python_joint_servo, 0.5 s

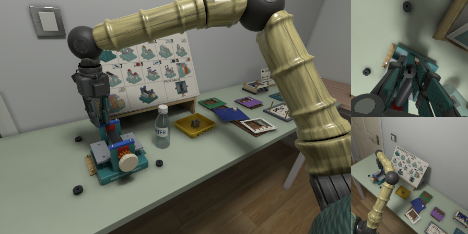R joints 147 23 29 88 -35 -73 55, 786 -215 149, 0 1 -100, -47 -88 -1, 21. Torso joints 397. Base. Camera 395 201 458, 25 -83 -49, -95 -31 5
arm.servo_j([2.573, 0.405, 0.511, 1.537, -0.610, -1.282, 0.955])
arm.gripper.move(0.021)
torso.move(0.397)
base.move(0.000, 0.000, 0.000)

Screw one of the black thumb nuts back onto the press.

arm.servo_j([2.652, 0.203, 0.245, 1.537, -0.318, -1.181, 1.921])
arm.gripper.move(0.012)
